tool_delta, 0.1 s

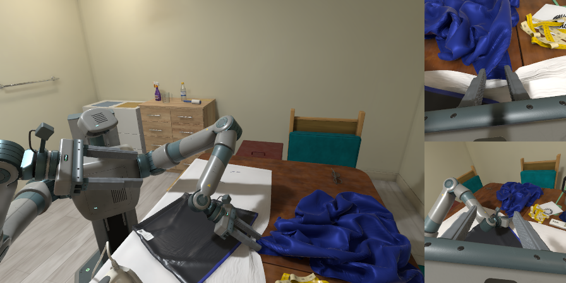R -208 279 544, 82 33 46, 32 40 -86, 82. L 138 666 684, 79 59 -16, -20 0 -98, 42. Camera 1446, -1 36 93, 100 4 0

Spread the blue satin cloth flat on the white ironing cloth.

R501500527489501507496 L500500498500504500499
